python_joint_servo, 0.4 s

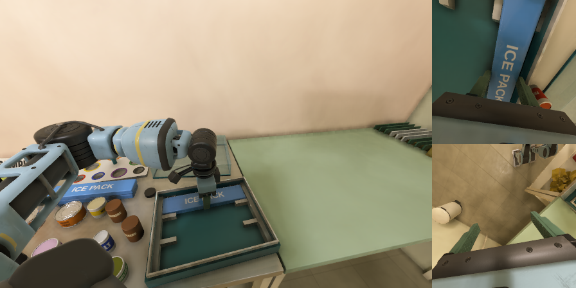R joints 37 126 25 113 136 -100 33, 340 -369 337, 0 0 -100, 0 100 0, 110. L joints 120 51 -92 113 85 -89 15, 486 241 36, 4 4 -100, 74 67 6, 56. Torso joints 351. Base. Head 30 32. Camera 211 44 453, 74 42 -53, 49 -87 0
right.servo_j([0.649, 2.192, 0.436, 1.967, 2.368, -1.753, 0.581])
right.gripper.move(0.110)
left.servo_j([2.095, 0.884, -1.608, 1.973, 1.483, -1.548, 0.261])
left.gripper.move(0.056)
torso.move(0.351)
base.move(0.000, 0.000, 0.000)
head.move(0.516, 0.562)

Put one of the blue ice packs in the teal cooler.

left.servo_j([2.091, 0.883, -1.610, 1.971, 1.479, -1.545, 0.261])
left.gripper.move(0.071)
